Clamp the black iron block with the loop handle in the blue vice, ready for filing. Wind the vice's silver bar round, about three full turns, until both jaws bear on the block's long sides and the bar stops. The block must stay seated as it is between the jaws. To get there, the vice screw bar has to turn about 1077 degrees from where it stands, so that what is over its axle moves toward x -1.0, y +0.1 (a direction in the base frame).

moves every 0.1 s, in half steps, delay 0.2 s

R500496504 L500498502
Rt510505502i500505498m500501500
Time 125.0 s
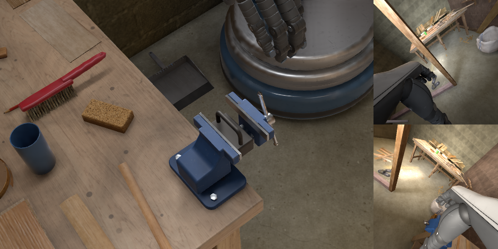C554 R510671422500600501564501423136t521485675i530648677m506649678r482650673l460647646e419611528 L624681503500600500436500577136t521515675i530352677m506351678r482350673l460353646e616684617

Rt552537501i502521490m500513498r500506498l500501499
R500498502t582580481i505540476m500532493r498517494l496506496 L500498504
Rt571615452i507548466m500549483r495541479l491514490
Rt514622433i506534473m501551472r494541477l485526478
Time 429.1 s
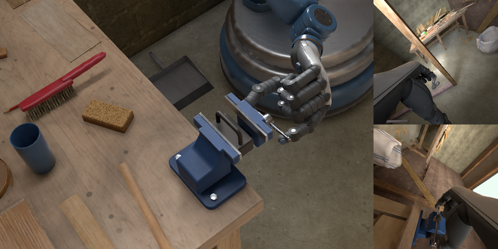C554 R513725406421503439558477422048t490523670i524621679m509562605r486557593l470555585e491681553 L624681503500600500436500577136t521516675i530352677m506351678r482350673l460353646e615683617

R488490501473498493500t528477502
R488490501473498493500t527477503
R488490501473498493500t528477503
Rt528478503i476526490
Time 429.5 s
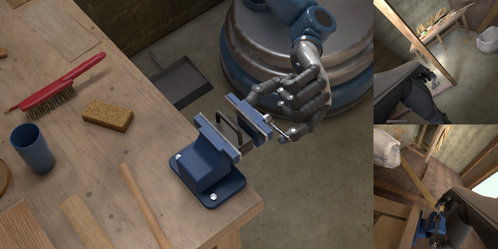C554 R513725406421503439558475423048t490522670i524621679m509562605r486557593l470555585e491681553 L624681503500600501436500577136t521516675i530352677m506351678r482350673l460353646e615683617

R486490501473498493500t528477503
Rt527478502
R486490501473498493500t528477502
Rt527478502
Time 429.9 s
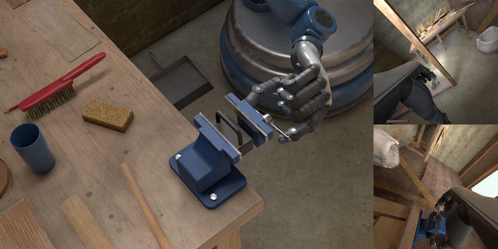C554 R513725406421503439558474423048t490522670i524621678m509562605r486557593l470555585e491681552 L624681503500600500436500577136t521516675i530352677m506351678r482350673l460353646e615683617

R488490501473498493500t528478503
R488490501473498493500t527477503
R488490501473498493500t528478503
R486490501473498493500t527478502
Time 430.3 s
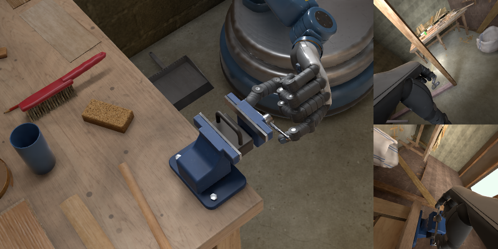C554 R513725406421503439558472423048t490522670i524621678m509562605r486557593l470555585e491681552 L624681503500600500436500577136t521516675i530352677m506351678r482350673l460353646e615683617

R486490501471498493500t528478502
Rt527478502
R488490501473498493500t528477503i476527491
R488490501473498491500t527478503
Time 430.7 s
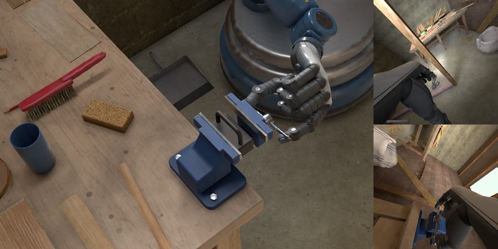C554 R513725406421503439557471424048t490522670i524621678m509562605r486557593l470555585e491681552 L624681503500600501436500577136t521516675i530352677m506351678r482350673l460353646e615683617

Rt528477503
R486490501473498491500t527478503
Rt528477503
R486490501473498493500t527478502
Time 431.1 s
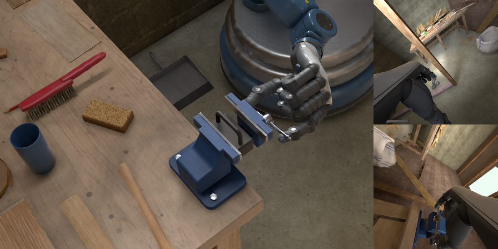C554 R513725406421503439557469424048t490522670i524621678m509562605r486557593l470555585e491681551 L624681503500600501436500577136t521516675i530352677m506351678r482350673l460353646e615683617

R486490501471498493500t528477503
Ri475527491
R488490501473498491500t528477503
R486490501473498491500t527477503
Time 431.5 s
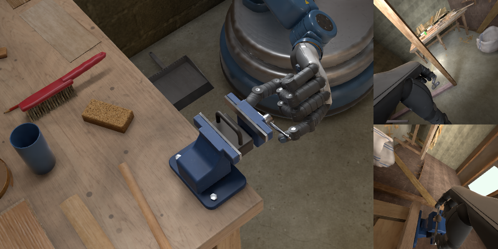C554 R513726406421502439557468424048t490522670i524621678m509562605r486557593l470555585e491681551 L624681503500600501436500577136t521516675i530352677m506351678r482350673l460353646e615683617

Rt528477502
R486490501471498491500t527477502
Rt528477502
R488490501t527477502
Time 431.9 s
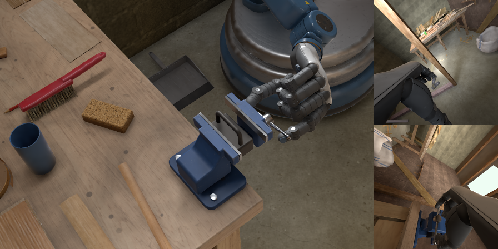C554 R513726406421502439557467425048t491523670i524621679m509562605r486557593l470555585e491681551 L624681503500600501436500577136t521516675i530352677m506351678r482350673l460353646e615683617

R488490501473500491500t528478503i476527491
Rt527477502i476527490
Rt528477503
Rt527478502
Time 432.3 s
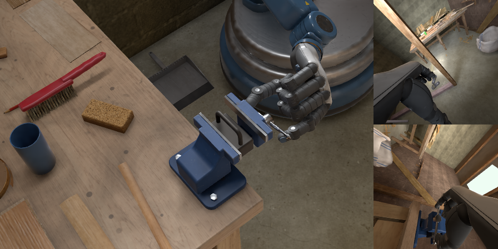C554 R513725406421502439557466425048t491523670i525621679m509562605r486557593l470555585e491681550 L624681503500600501436500577136t521516675i530352677m506351678r482350673l460353646e615683617

R488490501473498491500t528478503
Rt527478503
Rt528477503
Rt527477503
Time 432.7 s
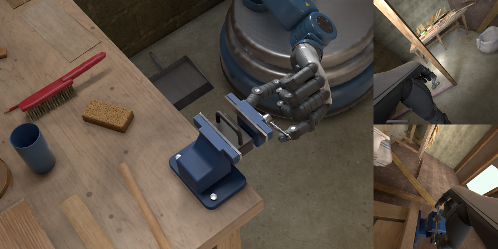C554 R513725406421502439556465425048t491522670i525621678m509562605r486557593l470555585e491681550 L624681503500600501436500577136t521516675i530352677m506351678r482350673l460353646e615683617

Rt528477503
Rt526477502i475527491
R488490501473498489500t527477502
Rt526477502
R488490499472498487500t527477502i476526491
